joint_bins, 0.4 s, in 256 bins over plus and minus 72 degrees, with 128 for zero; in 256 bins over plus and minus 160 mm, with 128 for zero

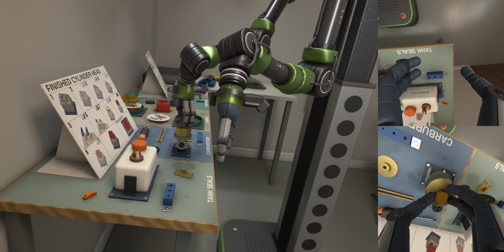R joints -49 33 53 -32 -100 -70, 480 169 119, -6 7 -100, -45 89 9, 17, tips 0 -17 143, 12 18 146, -12 17 146. L joints 37 -4 113 -27 -79 -139, 371 502 177, 0 0 -100, 17 99 0, 68, tips 0 43 145, 12 -42 147, -12 -42 147. Torso joints 808. Base. Camera 443 1057 426, 2 -94 -34, -99 -5 9

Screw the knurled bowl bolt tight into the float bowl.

130 114 151 142 169 49 29 128 128 128 128 128 128 128 128 128 128 128 128 128 128 128 139 128 128 128 128 128 128 128 128 128 128 128 128 128
